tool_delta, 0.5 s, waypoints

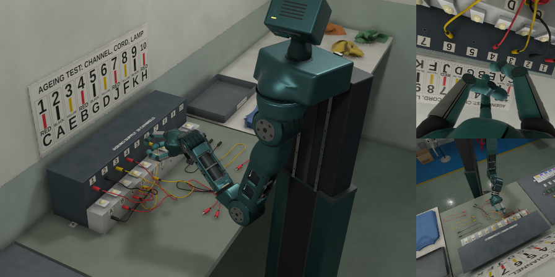R -173 1017 1544, -81 43 39, -52 -26 -81, 27, tips 0 29 106, 15 9 152, -16 9 152. Base. Camera 2009, 1 53 84, 100 -3 0

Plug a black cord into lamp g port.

R585401422550538493501t500500500i500500499m500500500 B500500500
